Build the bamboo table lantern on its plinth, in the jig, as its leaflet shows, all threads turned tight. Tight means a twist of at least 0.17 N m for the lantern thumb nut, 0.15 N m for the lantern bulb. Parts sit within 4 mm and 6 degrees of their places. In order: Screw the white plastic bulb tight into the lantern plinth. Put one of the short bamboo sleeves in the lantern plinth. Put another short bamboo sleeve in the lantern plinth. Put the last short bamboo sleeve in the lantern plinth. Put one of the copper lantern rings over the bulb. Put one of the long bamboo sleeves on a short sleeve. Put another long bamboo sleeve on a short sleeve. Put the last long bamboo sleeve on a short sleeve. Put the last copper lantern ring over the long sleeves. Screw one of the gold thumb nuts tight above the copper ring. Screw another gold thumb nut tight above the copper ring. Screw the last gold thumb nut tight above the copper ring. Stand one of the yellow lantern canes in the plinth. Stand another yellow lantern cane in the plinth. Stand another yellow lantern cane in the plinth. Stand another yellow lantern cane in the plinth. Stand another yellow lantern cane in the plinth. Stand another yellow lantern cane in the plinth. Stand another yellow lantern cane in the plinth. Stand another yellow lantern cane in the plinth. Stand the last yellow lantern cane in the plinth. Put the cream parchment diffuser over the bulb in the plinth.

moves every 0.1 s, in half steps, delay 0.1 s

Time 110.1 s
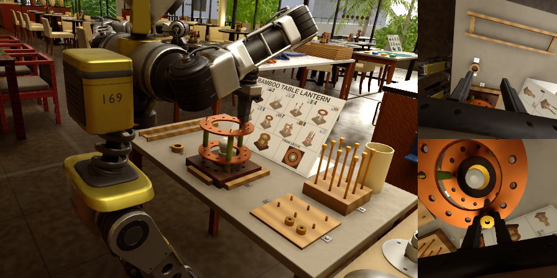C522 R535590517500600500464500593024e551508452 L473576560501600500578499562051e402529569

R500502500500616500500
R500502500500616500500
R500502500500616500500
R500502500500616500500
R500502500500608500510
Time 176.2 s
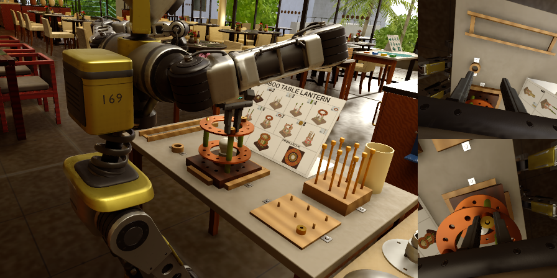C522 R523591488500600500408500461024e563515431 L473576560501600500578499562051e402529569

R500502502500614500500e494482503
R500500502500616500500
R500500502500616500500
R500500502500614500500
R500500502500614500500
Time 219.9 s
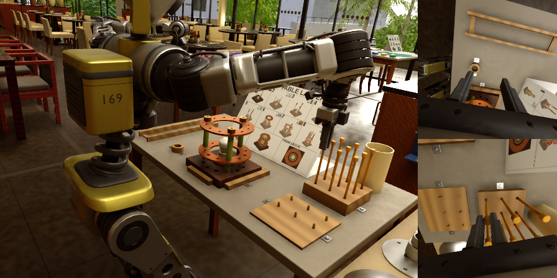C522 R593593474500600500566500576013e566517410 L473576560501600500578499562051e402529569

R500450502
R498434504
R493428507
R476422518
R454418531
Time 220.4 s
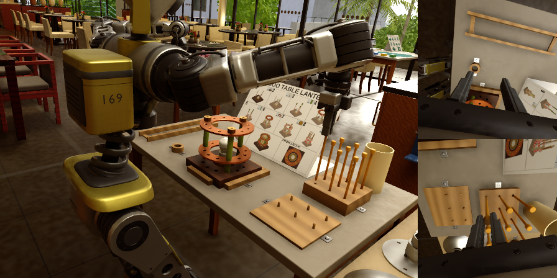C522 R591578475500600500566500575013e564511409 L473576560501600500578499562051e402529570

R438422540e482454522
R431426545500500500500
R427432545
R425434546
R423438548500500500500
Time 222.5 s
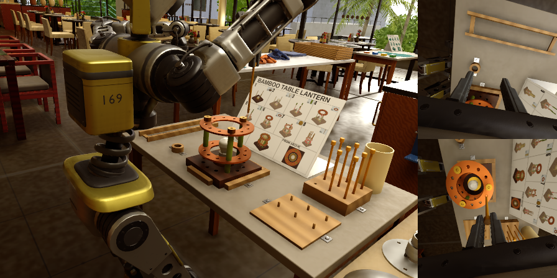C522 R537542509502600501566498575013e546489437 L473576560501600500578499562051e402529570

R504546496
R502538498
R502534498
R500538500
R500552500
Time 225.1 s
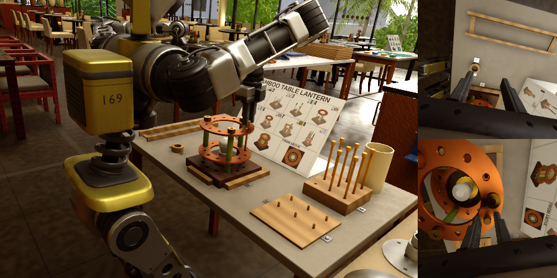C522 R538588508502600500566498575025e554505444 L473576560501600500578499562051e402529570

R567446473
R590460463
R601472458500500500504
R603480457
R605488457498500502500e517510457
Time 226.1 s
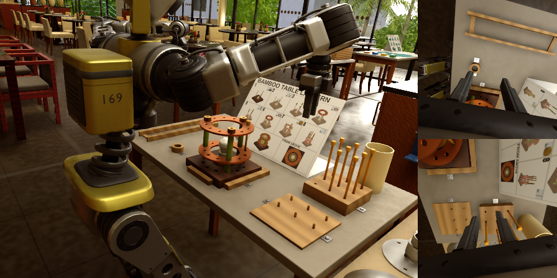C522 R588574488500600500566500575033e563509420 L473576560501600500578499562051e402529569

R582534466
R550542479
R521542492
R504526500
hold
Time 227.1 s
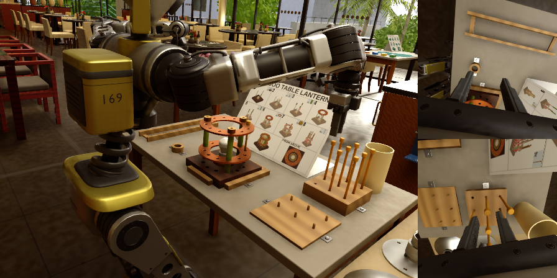C522 R602584482500600500566500575033e566517421 L473576560501600500578499562051e402529569

R500546498
R500534500
R500518500
hold
hold
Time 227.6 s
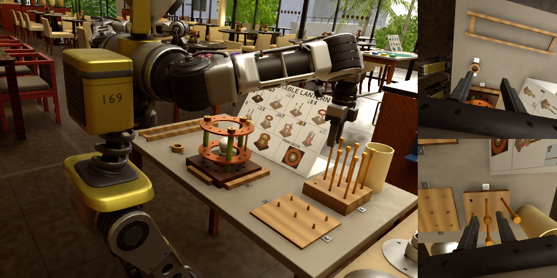C522 R602593482500600500566500575033e567520422 L473576560501600500578499562051e402529570

R500500500500500500468
hold
hold
hold
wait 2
R500496500
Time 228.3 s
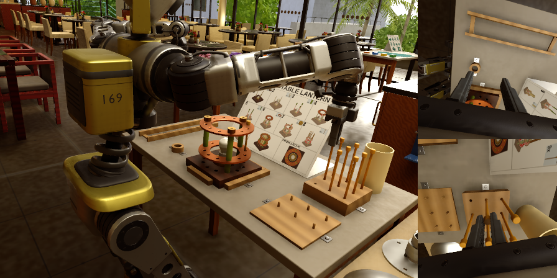C522 R602593482500600500566500575013e567520422 L473576560501600500578499562051e402529570

R500474500
R502452500
R500438502
R493434505
R474430517e485460505
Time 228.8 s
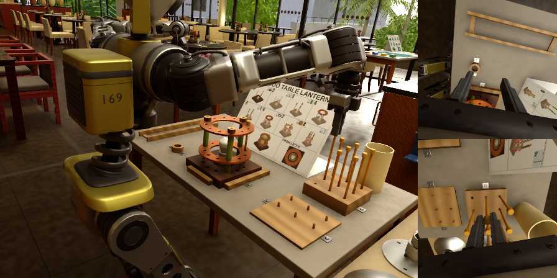C522 R602583482500600500566500575013e566517421 L473576560501600500578499562051e402529570

R451430529
R434432535
R426438538500500500500
R423442542
R421446544500500500500
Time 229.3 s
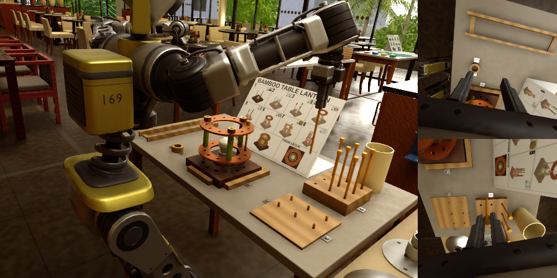C522 R585563491501600500566499575013e560504424 L473576560501600500578499562051e402529570

R419448546
R417450546
R417450546502500500500
R417454546
R415456545
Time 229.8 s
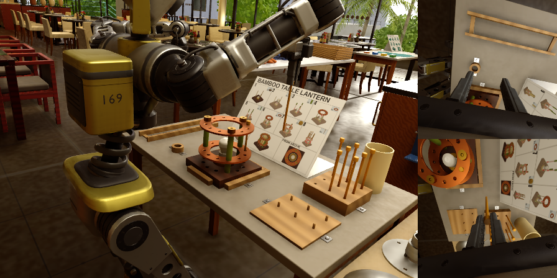C522 R563550504501600501566498575013e553495432 L473576560501600500578499562051e402529570

R415458545500500500500
R415458547e455470544
R415462547
R412466549500500498500
R413472547
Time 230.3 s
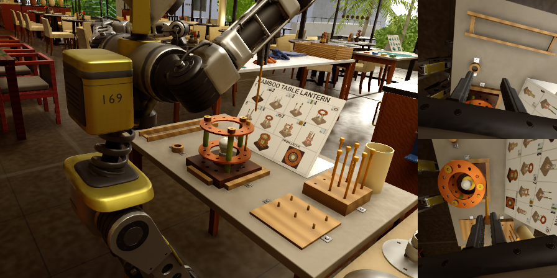C522 R540539516502600501566498575013e541488444 L473576560501600500578499562051e402529570

R423486542
R438502532
R466518519
R487528507
R498522502
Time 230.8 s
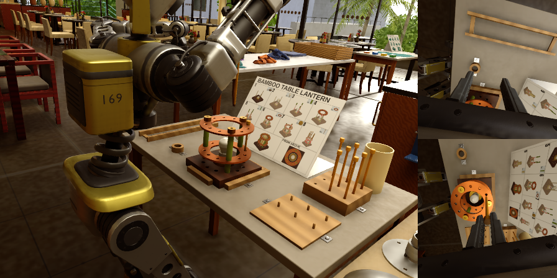C522 R526541523502600501566498575013e535488451 L473576560501600500578499562051e402529570

R502508500502500500500
hold
hold
R502524496
R505546494498500500500
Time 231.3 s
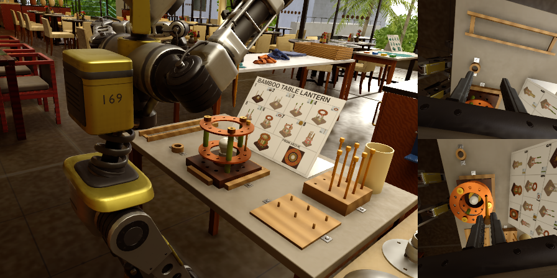C522 R526543523502600502566497575013e536489451 L473576560501600500578499562051e402529569

R507548495
R504538496
R500536498
R500538500
R500552500
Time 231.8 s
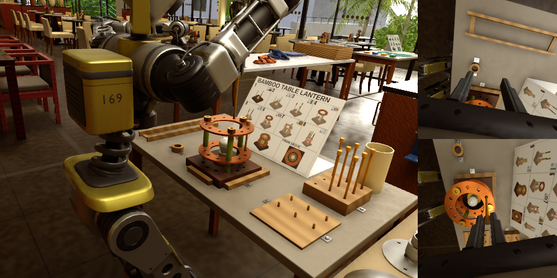C522 R527555522502600501566498575013e539492451 L473576560501600500578499562051e402529570

R500566500
R500572500
R500574500
R500574500
R500574500
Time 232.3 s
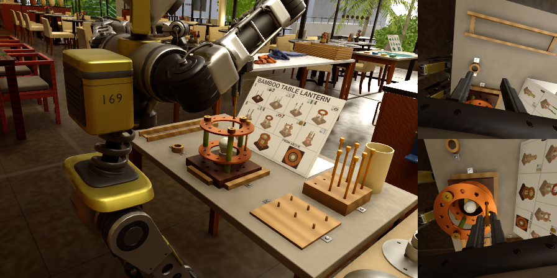C522 R527572522502600501566498575013e542497454 L473576560501600500578499562051e402529569

R500572500
R500568500
R500554500
R500536500
R500518500
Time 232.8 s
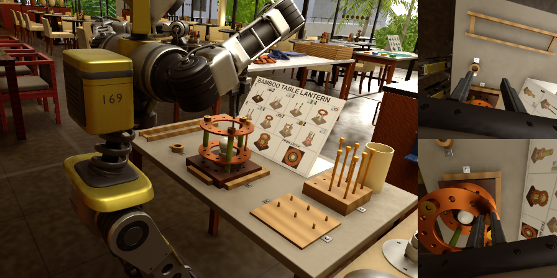C522 R527589522502600501566498575013e544505458 L473576560501600500578499562051e402529569

hold
hold
R500502500500500500512
hold
hold
hold
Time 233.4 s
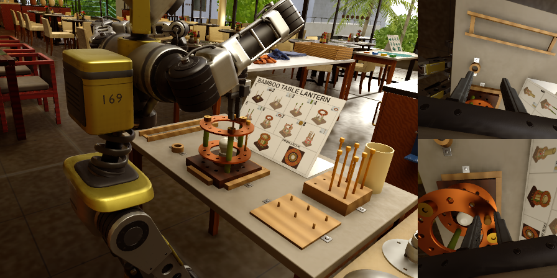C522 R527590522503600501566498575025e544506459 L473576560501600500578499562051e402529569

R502484500
R504460498
R523446492
R550448479
R578458470
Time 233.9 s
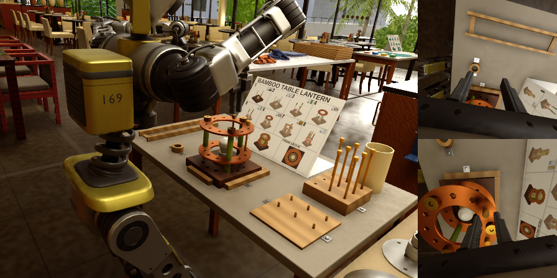C522 R531582521503600501566498575025e545502453 L473576560501600500578499562051e402529570

R594468464
R601476460500500502503
R603482458
R603488458
R603492460
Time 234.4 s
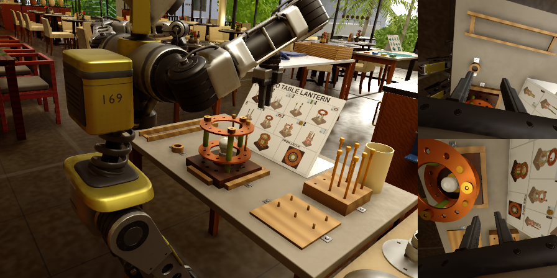C522 R556575511501600501566498575028e555503439 L473576560501600500578499562051e402529569

R603494460498500500500
R603496460
R605500461500500500504
R605502459500500500500
R603506458
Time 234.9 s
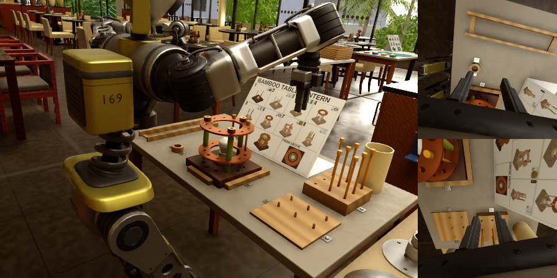C522 R584574500501600501566499575032e561509432 L473576560501600500578499562051e402529569

R601510460498500500500
R596518464
R588526467500500500500
R565534477
R533542489
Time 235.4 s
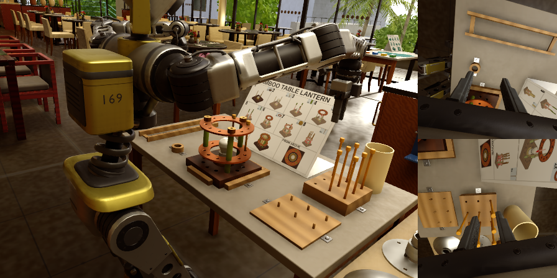C522 R610578490500600500566500575032e563520436 L473576560501600500578499562051e402529570

R510534499
R502516500
hold
hold
R500522500
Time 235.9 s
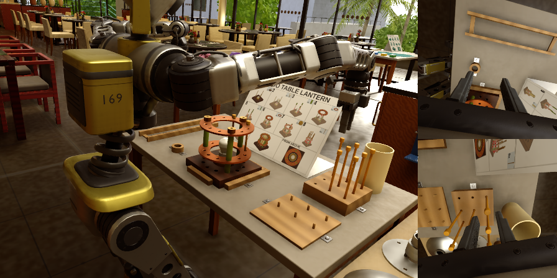C522 R612584489500600500566500575032e563522436 L473576560501600500578499562051e402529569

R500544500
R500548500
R500534500
R500518500
R500506500
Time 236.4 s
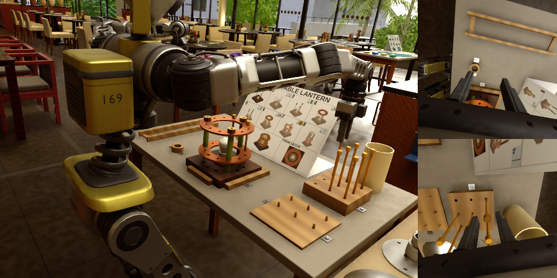C522 R612593489500600500566500576032e564527437 L473576560501600500578499562051e402529570

hold
R498498502500500500469
hold
R500500500
hold
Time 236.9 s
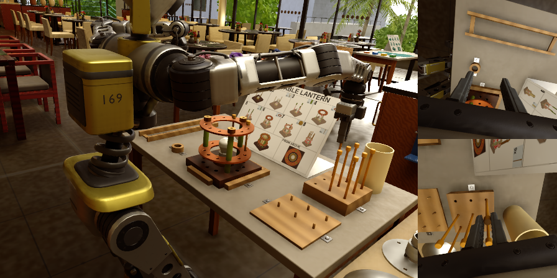C522 R612593489500600500566500575013e564527437 L473576560501600500578499562051e402529570

R500496500
R502474500
R502450500
R498438502
R491436505e492462503
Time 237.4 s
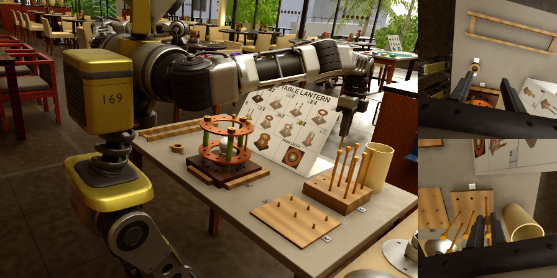C522 R612584489500600500566500575013e563523436 L473576560501600500578499562051e402529570

R468434513
R445432522
R427436527
R416442529
R412448531
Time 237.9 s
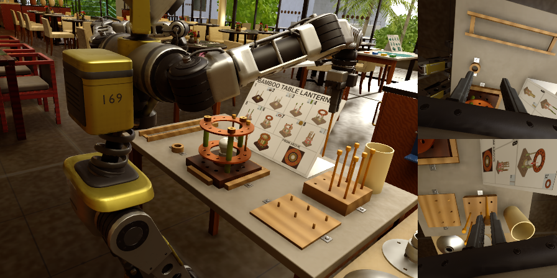C522 R597567495501600500566500575013e560509433 L473576560501600500578499562051e402529570

R410450533
R410452535
R410454535500500500500
R408454535
R408456533502500500500
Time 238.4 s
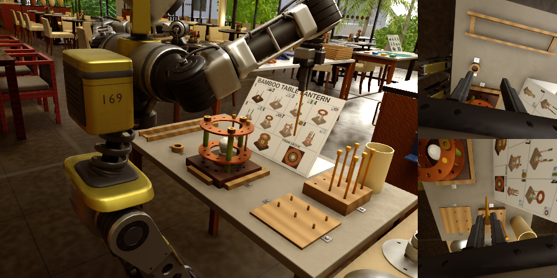C522 R573554504501600500566499575013e554498434 L473576560501600500578499562051e402529570

R406458534e466464519
R406460534e461464524
R406462534500500500500
R406464534
R406466536
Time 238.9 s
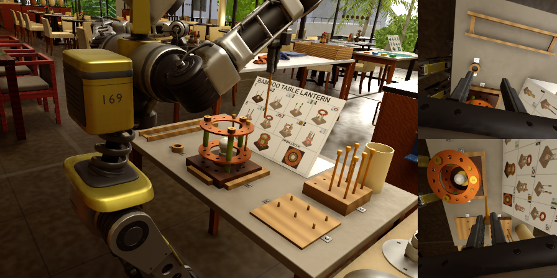C522 R547544513501600501566498575013e544489441 L473576560501600500578499562051e402529570

R404468536
R404472536
R406478534
R416490531
R431502525
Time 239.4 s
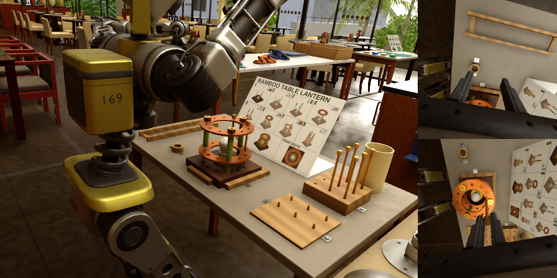C522 R522537523501600501566499575013e532486451 L473576560501600500578499562051e402529570

R460518514502500500500
R485528505
R498522500
R500508500500500500500
hold
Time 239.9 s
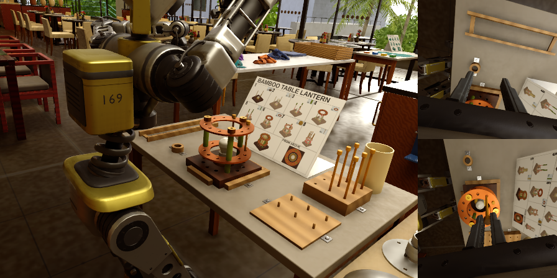C522 R517542524501600501566498575013e531486453 L473576560501600500578499562051e402529570

hold
R504524498
R507546495498500498500
R507548495
R504538498
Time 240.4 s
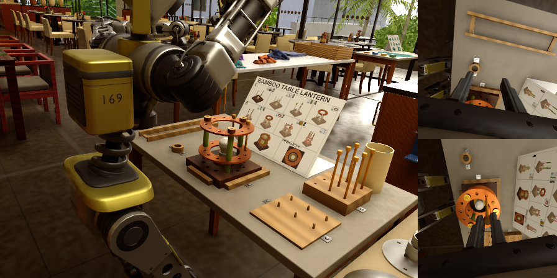C522 R518548524503600501566498575013e532487453 L473576560501600500578499562051e402529569

R502536498
R500538500
R500550500
R500566500
R500574500
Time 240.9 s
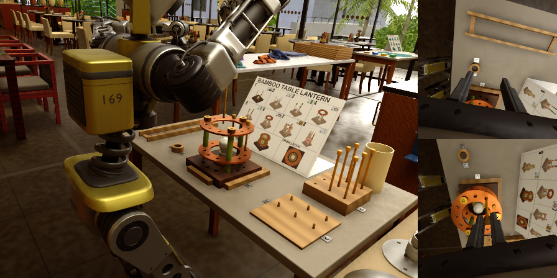C522 R518562524503600500566498575013e535491455 L473576560501600500578499562051e402529569

R500574500
R500572500
R500572500
R500572500
R498570500
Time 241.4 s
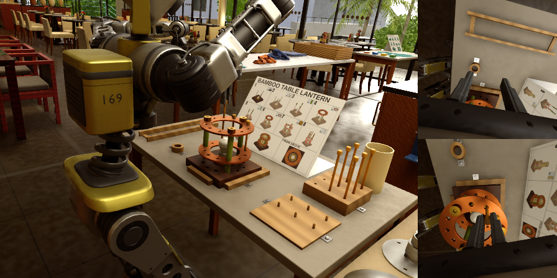C522 R518579524502600500566498575013e536497459 L473576560501600500578499562051e402529569

R500554500
R500536500
R500518500
hold
hold
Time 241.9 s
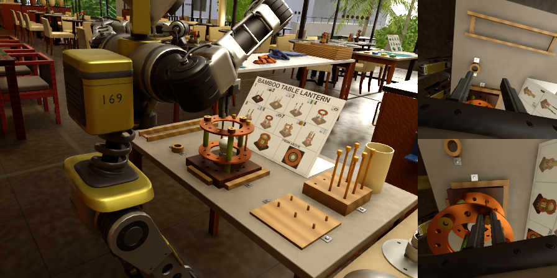C522 R518590524503600501566498575013e537502462 L473576560501600500578499562051e402529569

R502500500500500500512
hold
hold
hold
R500486498
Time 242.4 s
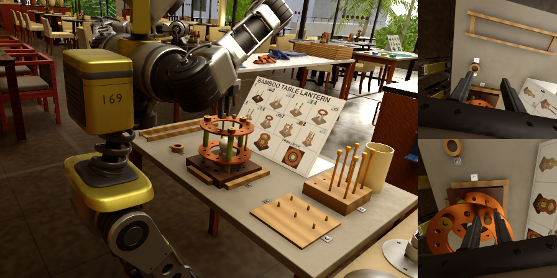C522 R518590524502600501566498575025e537502462 L473576560501600500578499562051e402529570

R502464498
R517448488
R544450468500502500500
R568458451500504500500
R581468440500504502500
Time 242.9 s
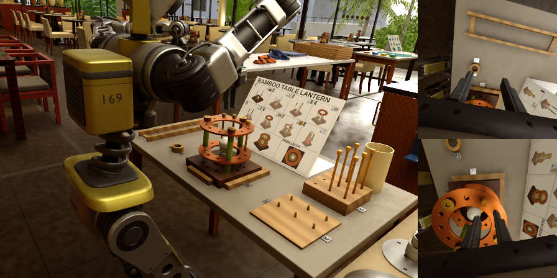C522 R527579517503600501567498574025e542496453 L473576560501600500578499562051e402529570

R585478437500506502500
R587484437498506500500
R589486437498506500503
R589488435500506500500
R589492435500506502500
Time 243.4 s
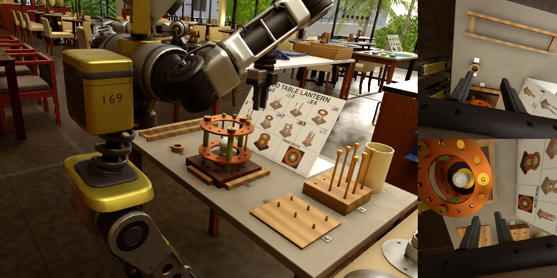C522 R550574500502600501571498571028e553495432 L473576560501600500578499562051e402529569

R589496435498506502500e533522431
R589498437498506500503e531530433
R589500435498506500500e531538433
R589500435500506500500e527538436
R589504437500506500500e522542440
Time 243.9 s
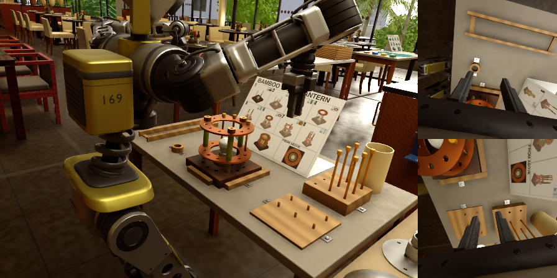C522 R574574483500600500574500567031e561503414 L473576560501600500578499562051e402529569

R589508437498506500500e517540450
R587512435498506500500e510532459
R583518438500504500500e507524469
R574526445500504500500e509532475
R554532461e512538483
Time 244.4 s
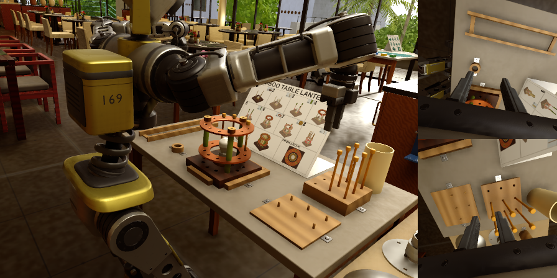C522 R597578466500600500577500563031e564512403 L473576560501600500578499562051e402529569

R528540481
R509532495
R502516500
hold
R500500500
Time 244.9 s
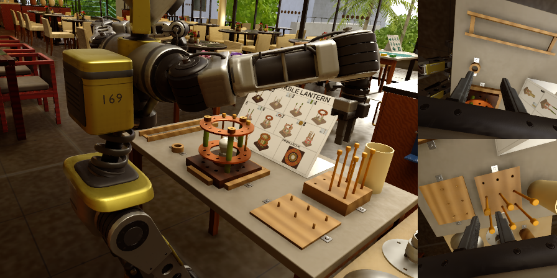C522 R600584464500600500578500563031e566517402 L473576560501600500578499562051e402529570

hold
R500512500
R500534500
R500546498
R500540500
R500524500
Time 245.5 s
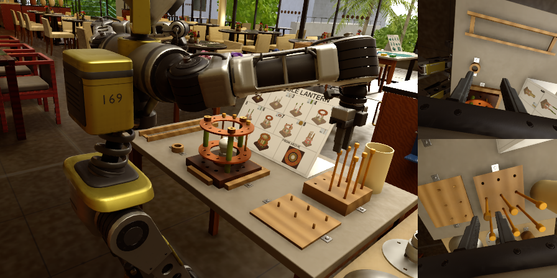C522 R600592464500600500578500563031e567520403 L473576560501600500578499562051e402529570

R500510500
R500502500
hold
R500500500500500500470
hold
hold
